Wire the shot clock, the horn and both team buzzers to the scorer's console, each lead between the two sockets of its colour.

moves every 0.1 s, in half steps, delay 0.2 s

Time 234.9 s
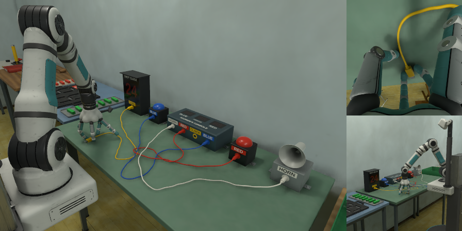C524 R403641503500600500469500405050t500467646i611463630m519527647r480526647l388463629e406509428

R496500499500482500500
R496502499500480500500
R498502498500486500500
R498504498502494500500
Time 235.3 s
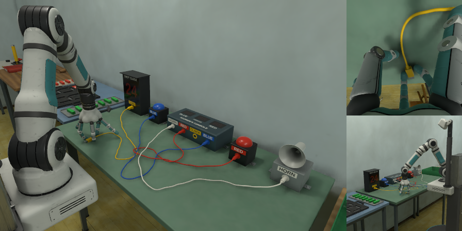C524 R402641503500600500480500402050t500467646i612463630m519527647r480526647l388463629e406509429

R500506498502498500500r501501500
Rr501500500
Rt500503500m498496500r503497500
Rt500504500m497496500
hold
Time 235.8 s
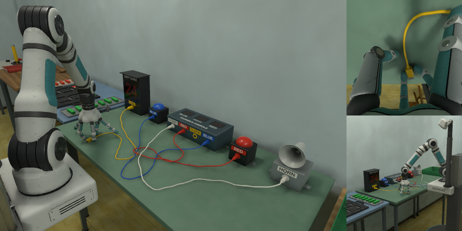C524 R402641503500600500483500401050t500467646i612463630m520527647r480526646l388463629e406509429

Rt500504500m497496500r503496500
Rt500504500m497496500
R502504498500500500500t500504500r503496500
Rt500504500m497496500r503496500
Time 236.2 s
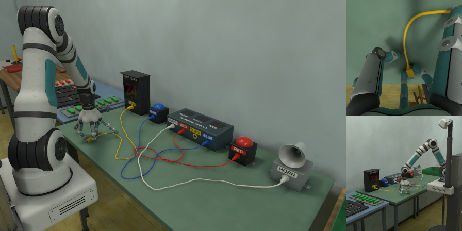C524 R402641503500600500483500401041t500472646i612463630m517524646r483523646l388463629e406509429

Rt500504500m500501500r503496500
Rt500504500r504496500
Rt500504500r504496500
Rt500504500m500501500r504496500
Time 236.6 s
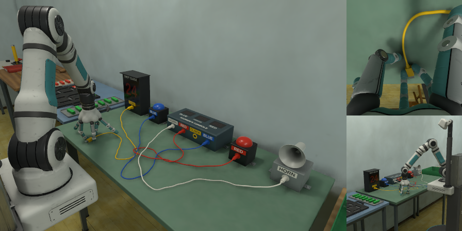C524 R402641503500600500483500401034t500477646i612463630m516522647r485520647l388463629e406509429

Rt500504500r504496500
Rt500504500r504496500
Rt500504500r504496500
Rt500504500i501500499r504496500
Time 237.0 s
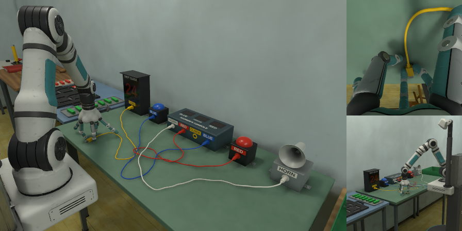C524 R402641503500600500483499401030t500481646i612463630m518523647r487516647l388463629e406509429

Rt500504501r504496500
Rt500504500r504496500
Rt500505500r505496500
R502506498t500505500r505496500
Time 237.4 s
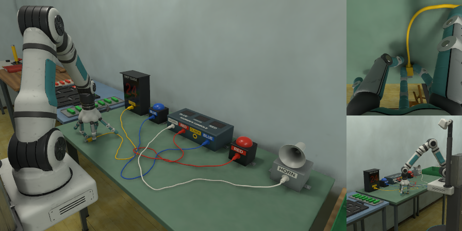C524 R402641503500600500483500401024t500486647i611464631m519523647r489513647l388463629e406509429

Rt500505500r505496500
Rt500505500r505496500
Rt500504500r505495502
Rt500502499m497499499r505495501
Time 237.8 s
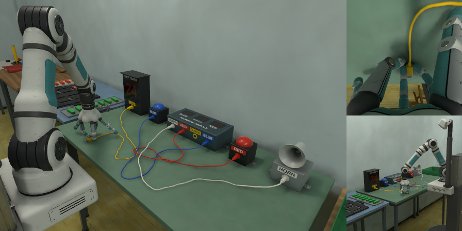C524 R402641503500600500483500401016t500492647i610464631m519523647r493508647l388463629e406509429

Rt500509494i501500499m493493496r506494494l503501503
Rt500517487i498501502m488487492r509490487l506502505
Rt500521484i495502504m486484490r512487484l506502505
Rt500518486i493502505r512486486l506502505
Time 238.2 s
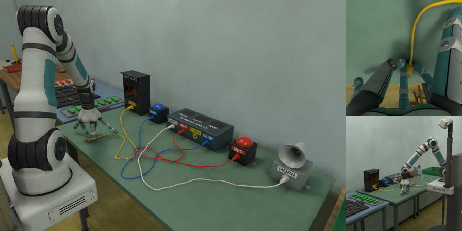C524 R402641503500600500483500401012t500494646i610464632m518522646r495504648l389464630e406509429

Rt500516488i494502505l506502505
Rt500515489i494502504l506502505
Ri494502504l506502504
Rl506502504
